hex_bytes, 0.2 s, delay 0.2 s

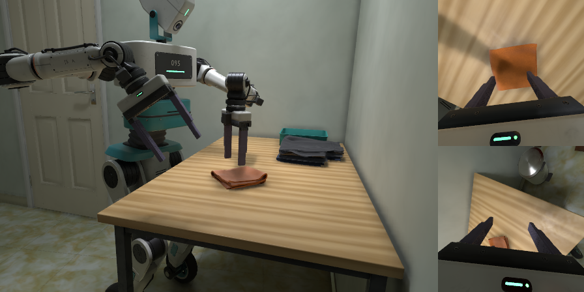R -99 160 712, 56 83 -4, -83 56 6, 100. L 58 262 975, 0 100 0, 43 0 -90, 89. Base. Camera 1120, 0 22 98, 100 -2 0

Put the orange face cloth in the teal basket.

8008008008008008003747FF8028988008008004D8800800800
